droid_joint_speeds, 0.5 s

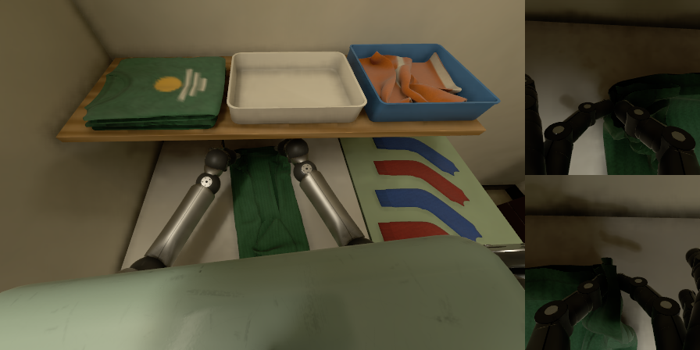R joints 9 9 -21 99 11 -64 101, 648 -166 839, 67 -1 -74, 1 -100 3, 0, tips 0 -10 146, 23 78 145, 0 8 148, -23 77 145. L joints 12 10 -32 98 11 -64 107, 632 84 836, 67 -7 -74, -12 -99 -1, 0, tips 0 11 144, 23 -84 143, 0 -6 147, -23 -86 142. Torso joints 775. Base. Head -6 59. Camera 121 -8 1486, 51 -6 -86, -11 -99 0

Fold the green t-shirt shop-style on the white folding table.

[-0.29, 0.20, -0.09, 0.39, 0.20, 0.29, 0.02, 1.00, 0.000, 0.000, 0.000, 0.000, 0.000, 0.000, 0.000, 0.000, 0.000, 0.000, 0.000, 0.000, -0.23, 0.27, -0.19, 0.40, 0.38, 0.27, -0.03, 1.00, 0.000, 0.000, 0.000, 0.000, 0.000, 0.000, 0.000, 0.000, 0.000, 0.000, 0.000, 0.000, 0.000, 0.000, 0.000, 0.000, 0.00, 0.00]
